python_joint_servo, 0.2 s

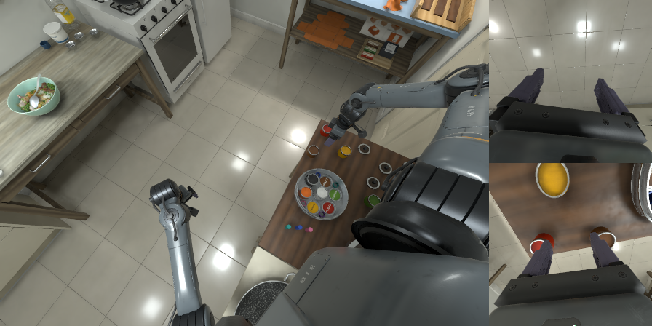R joints -28 84 -22 79 -40 3 68, 214 -654 91, 0 0 -100, -21 98 0, 70. L joints 13 -6 -29 82 13 -96 17, 462 33 124, 0 0 -100, 0 100 0, 94. Torso joints 669. Base. Camera 199 -40 916, 25 -26 -93, -72 -69 0
right.servo_j([-0.488, 1.458, -0.383, 1.387, -0.692, 0.047, 1.187])
right.gripper.move(0.070)
left.servo_j([0.220, -0.101, -0.509, 1.424, 0.220, -1.667, 0.298])
left.gripper.move(0.094)
torso.move(0.669)
base.move(0.000, 0.000, 0.000)

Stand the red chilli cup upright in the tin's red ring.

right.servo_j([-0.230, 1.292, -0.342, 1.108, -0.935, -0.002, 0.909])
left.servo_j([0.221, -0.100, -0.509, 1.425, 0.220, -1.668, 0.298])
